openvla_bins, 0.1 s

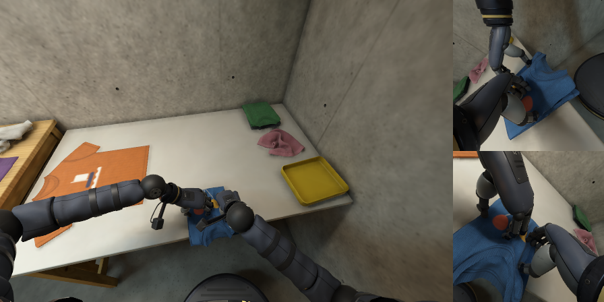R -10 225 666, -1 65 76, -29 -73 62, 49, tips 15 14 124, 21 79 125, 4 77 125, -12 77 122, -27 79 109. L -108 234 661, 2 66 75, -99 10 -7, 50, tips 15 -15 124, 21 -80 125, 4 -80 125, -13 -77 122, -28 -79 109. Base. Head 0 49. Camera 676, 0 -66 -75

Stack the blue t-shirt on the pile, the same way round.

129 124 123 128 128 128 122 128 133 128 128 129 127 127 127 128 128 125 128 128 124 129 127 124 123 128 128 128 118 129 120 128 128 132 128 129 131 128 128 131 128 128 130 128 128 128 128 128 128
